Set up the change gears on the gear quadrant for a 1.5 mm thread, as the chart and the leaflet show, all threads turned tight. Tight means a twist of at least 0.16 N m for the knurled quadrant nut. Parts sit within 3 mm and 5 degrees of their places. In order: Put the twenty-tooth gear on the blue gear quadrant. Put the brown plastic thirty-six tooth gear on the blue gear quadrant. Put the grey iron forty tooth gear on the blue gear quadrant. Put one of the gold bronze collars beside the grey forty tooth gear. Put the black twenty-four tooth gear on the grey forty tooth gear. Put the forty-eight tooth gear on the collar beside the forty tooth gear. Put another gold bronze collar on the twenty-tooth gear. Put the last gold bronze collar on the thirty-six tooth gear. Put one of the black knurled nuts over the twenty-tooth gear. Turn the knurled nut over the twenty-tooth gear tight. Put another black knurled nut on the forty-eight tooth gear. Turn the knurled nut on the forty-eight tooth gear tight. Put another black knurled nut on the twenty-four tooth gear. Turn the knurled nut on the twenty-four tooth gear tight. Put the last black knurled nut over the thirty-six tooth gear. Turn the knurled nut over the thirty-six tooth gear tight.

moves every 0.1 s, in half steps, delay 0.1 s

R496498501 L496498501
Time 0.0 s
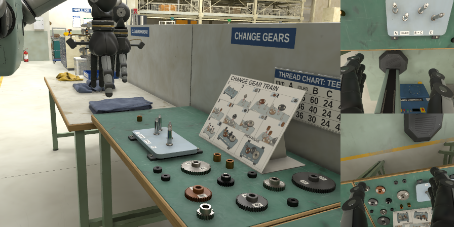C515 R456540471499600499469501595126t500425645i523574647m500574647r477574647e406448420 L454545565499600499531500405126t500576645i523426647m500426647r477426647e407452620

R496494501 L496494501
R496484501e503484503 L496484501e501488497
R498468501e505468502 L496470501e503472497
R496456501e505458502 L496458501e503460497
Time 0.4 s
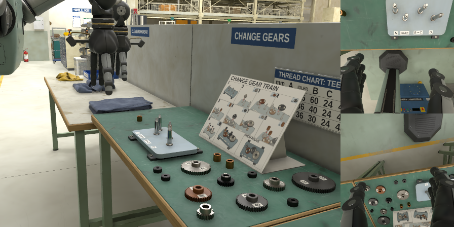C515 R456535471499600499469500595126t500425645i523574647m500574647r477574647e406445420 L454540565499600499531500405126t500576645i523426647m500426647r477426647e407448620

R496448501e501454504 L496450501e500456496
R496446501e500454504 L496446501e499454496
R496452501e501456504 L496452501e501458497
R496458501e505458502 L496458501e503462497
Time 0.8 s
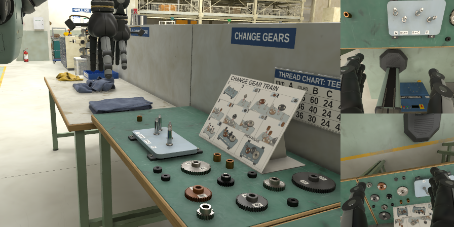C515 R456526471499600499469500595126t500425645i523574647m500574647r477574647e405435420 L454531565499600499531500405126t500576645i523426647m500426647r477426647e407438619

R498456501e505458502 L499458503e503460497
R499454503e503456503 L499454503e501458497
R496458501e503458503 L496458501e501462497
R494460502e503460503 L496460501e503462497
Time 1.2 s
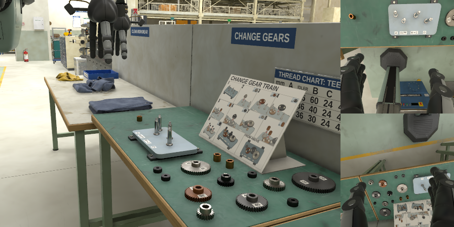C515 R456517471499600499469500595126t500425645i523574647m500574647r477574647e405426420 L454522565499600499531500405126t500576645i523426647m500426647r477426647e407429620

R496458501e503458503 L496460501e503462497
R496460501e505460502 L496462501e503462497
R496468501e509464501 L496468501e506466498
R496480501e509474501 L496480501e506478498
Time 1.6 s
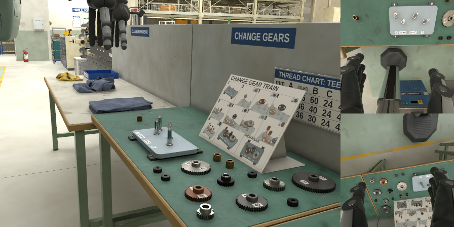C515 R456509471499600499469500595126t500425645i523574647m500574647r477574647e405417420 L454514565499600499531500405126t500576645i523426647m500426647r477426647e407421620

hold
hold
hold
hold
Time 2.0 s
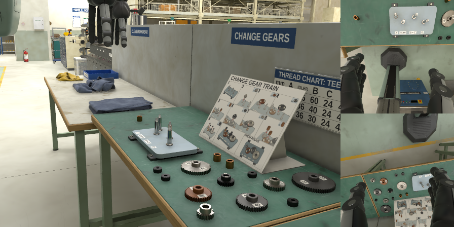C515 R456508471499600499469500595126t500425645i523574647m500574647r477574647e406416420 L454513565499600499531500405126t500576645i523426647m500426647r477426647e407420620

hold
R496498501 L496498501i500498499r500498499
Li500491496r500491496
Li500483491r500483491
Li500481489r500481489
Li500480487r500480487
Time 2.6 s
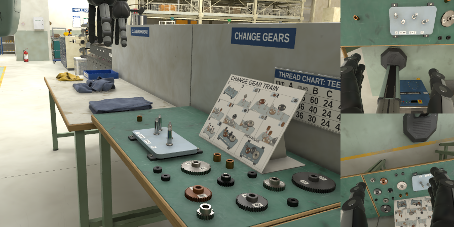C515 R456508471499600499469500595126t500425645i523574647m500574647r477574647e406416420 L454513565499600499531500405126t500576645i523412639m500426647r477412639e407420620

Li500486490r500486490
hold
hold
Li500498498r500498498
B502499498
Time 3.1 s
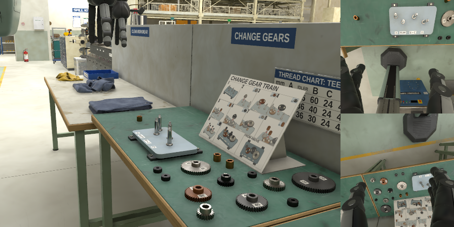C515 R456508471499600499469500595126t500425645i523574647m500574647r477574647e406416420 L454513565499600499531500405126t500576645i523399631m500426647r477399631e407420620

B506495493
B513489487
B521482480
B527477472
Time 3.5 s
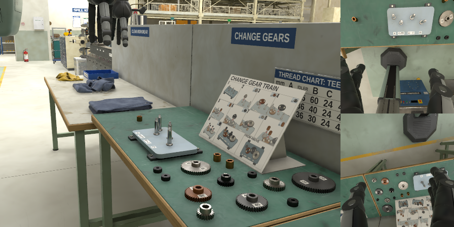C515 R459507465500600499472501596126t500425645i523574647m500574647r477574647e408416415 L460513558500600499528499404126t500576645i523399631m500426647r477399631e417420614

B533472466
B538467461
B543462456
B545460452
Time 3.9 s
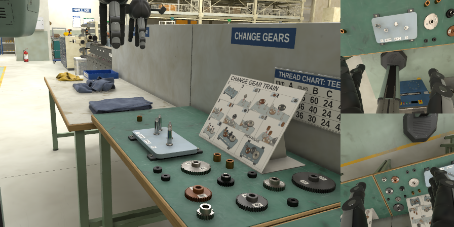C515 R471508441499600499484501599126t500425645i523574647m500574647r477574647e413416399 L483513534499600499516499401126t500576645i523399631m500426647r477399631e446420595

B548458449
B550455447
B552453446
B552454446
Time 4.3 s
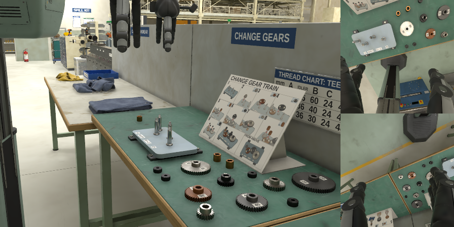C515 R479508413499600499498501600126t500425645i523574647m500574647r477574647e416416376 L504513503499600499502499400126t500576645i523399631m500426647r477399631e480420565

B551455446
B549456448
B546458451
B543462455
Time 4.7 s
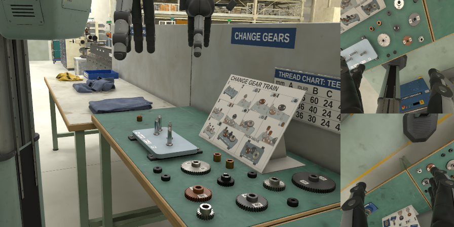C515 R484508379499600500514500599126t500425645i523574647m500574647r477574647e416416353 L524513464499600500486500401126t500576645i523399631m500426647r477399631e508420530

B538467460
B533472465
B528476471
B521482478
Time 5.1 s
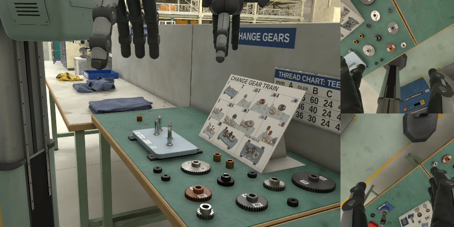C515 R484508352499600500526500597126t500425645i523574647m500574647r477574647e414416338 L534513431499600500474500403126t500576645i523399631m500426647r477399631e525419504

B514488485
B507494493
hold
hold
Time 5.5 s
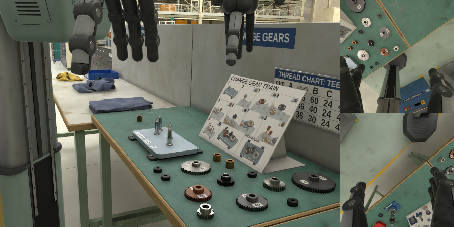C515 R483508346499600500529500596126t500425645i523574647m500574647r477574647e413416334 L535513424499600500471500404126t500576645i523399631m500426647r477399631e529419497

hold
hold
hold
hold
